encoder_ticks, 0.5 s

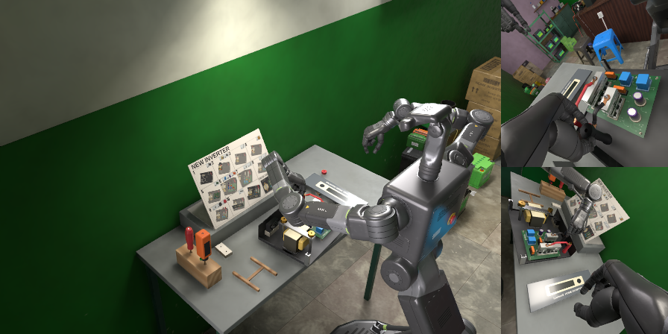R joints 130 85 -119 122 104 -60 -9, 370 -299 272, 0 0 -100, 71 71 0, 7, tips 15 31 124, 15 62 125, 6 43 74, -10 40 66, -21 39 60. L joints 70 9 -63 49 97 -89 -84, 517 15 109, -1 0 -100, 49 87 -1, 10, tips 16 -29 124, 15 -65 125, 7 -44 65, -10 -41 58, -21 -41 52. Torso joints 364. Base. Camera -477 1252 1375, 59 -57 -57, -70 -71 -1
3522,3010,697,3439,3229,1360,1947,7,15,31,124,15,62,125,6,43,74,-10,40,66,-21,39,60,2840,2151,1330,2603,3148,1030,1088,10,16,-29,124,15,-65,125,7,-44,65,-10,-41,58,-21,-41,52,364,0,0,2048

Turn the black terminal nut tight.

3523,3010,697,3440,3229,1360,1949,7,15,31,124,15,63,125,6,44,74,-10,41,65,-21,39,60,2871,2090,1316,2487,3148,950,930,0,14,-36,122,16,-59,123,7,-45,63,-11,-43,57,-21,-42,51,364,0,0,2048
